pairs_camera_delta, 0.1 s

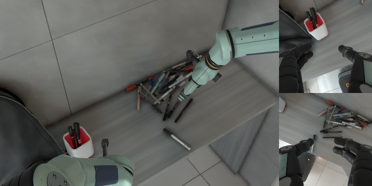R 178 -15 1192, -30 45 84, 60 -60 54, 60, tips 0 -48 176, 15 34 162, -15 34 162. L -139 236 1090, -29 12 95, 95 -5 30, 84, tips 0 53 177, 15 -53 178, -15 -53 178. Camera 1105, 0 -65 -76

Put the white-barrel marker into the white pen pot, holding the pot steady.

R: position x=-22 y=+41 z=+17 rotation rx=-4.7 ry=+6.0 rz=-1.8 grip=-19 thumb thumb_x=+0 thumb_y=+11 thumb_z=-14 index index_x=+0 index_y=-10 index_z=-2 middle middle_x=+0 middle_y=-10 middle_z=-2 | L: position x=-13 y=-8 z=+20 rotation rx=+5.7 ry=-7.0 rz=-1.9 grip=+20 thumb thumb_x=+0 thumb_y=+10 thumb_z=+0 index index_x=+0 index_y=-9 index_z=+0 middle middle_x=+0 middle_y=-9 middle_z=+0
